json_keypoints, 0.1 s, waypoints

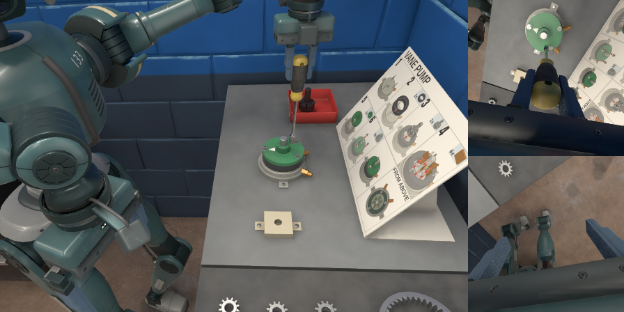R 365 -210 245, 0 0 -100, 0 -100 0, 110. L 491 293 298, -1 -3 -100, 89 46 -2, 32. Base. Camera 618 -360 636, -31 69 -66, 93 37 -6
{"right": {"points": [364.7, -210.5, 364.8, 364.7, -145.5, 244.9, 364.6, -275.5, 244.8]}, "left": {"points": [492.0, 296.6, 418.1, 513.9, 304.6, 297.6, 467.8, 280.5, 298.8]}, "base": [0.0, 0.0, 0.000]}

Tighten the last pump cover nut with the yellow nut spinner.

{"right": {"points": [364.8, -210.5, 365.2, 364.8, -145.5, 245.2, 364.8, -275.5, 245.1]}, "left": {"points": [456.4, 320.7, 419.9, 457.4, 317.4, 299.5, 447.6, 300.1, 301.6]}, "base": [0.1, -0.5, 0.000]}
